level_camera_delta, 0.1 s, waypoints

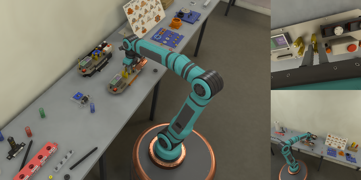R 35 1207 1311, 0 100 0, 50 0 87, 14. Camera 2125, 4 73 68, 100 -6 0

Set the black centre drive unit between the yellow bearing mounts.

R500491500500500499500
